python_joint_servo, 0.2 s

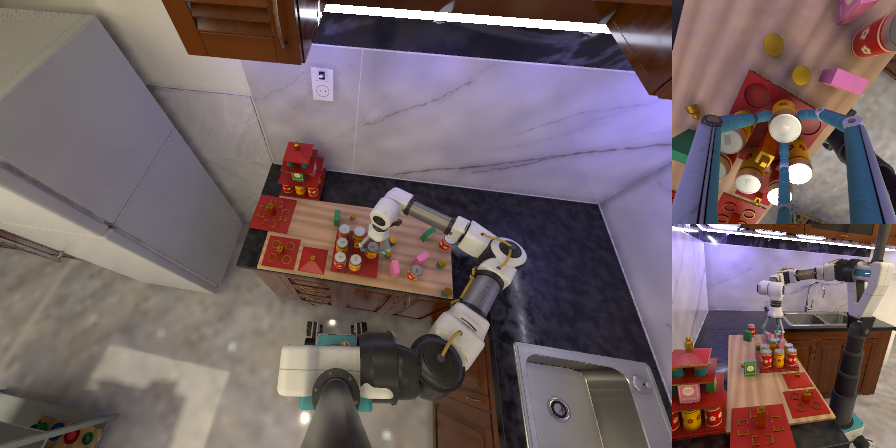R joints 74 47 -86 104 -102 85 64, 461 -154 112, 0 0 -100, -99 13 0, 45, tips 0 -26 198, 24 16 199, -28 17 199. Torso joints 479. Base. Camera 42 -7 1134, 46 2 -89, 2 -100 0
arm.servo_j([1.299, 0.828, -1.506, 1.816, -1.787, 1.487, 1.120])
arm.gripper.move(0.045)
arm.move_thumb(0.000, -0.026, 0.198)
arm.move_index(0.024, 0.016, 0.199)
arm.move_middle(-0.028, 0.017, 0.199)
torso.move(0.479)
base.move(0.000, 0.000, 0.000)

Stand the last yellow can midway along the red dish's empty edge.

arm.servo_j([1.294, 0.827, -1.508, 1.814, -1.791, 1.482, 1.119])
arm.gripper.move(0.031)
arm.move_thumb(-0.001, -0.009, 0.194)
arm.move_index(-0.003, 0.003, 0.189)
arm.move_middle(0.001, 0.001, 0.190)
